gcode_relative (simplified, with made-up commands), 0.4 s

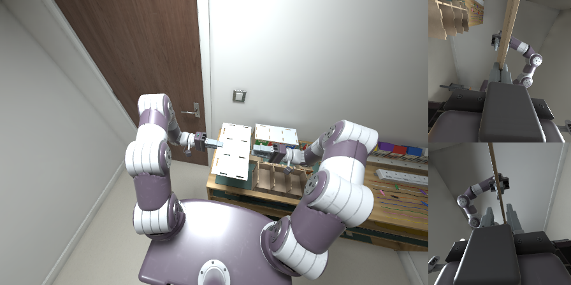R 407 -98 414, 1 100 -1, 0 -1 -100, 30. L 406 64 410, 0 -100 -1, 1 -1 100, 6. Base. Camera 15 14 968, 58 12 -81, 20 -98 0

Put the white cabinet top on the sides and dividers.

T1 G91 G1 X0.5 Y28.3 Z0.9
T2 G91 G1 X0.1 Y0.9 Z-0.1 A0.0 B0.0 C0.0 S0.4
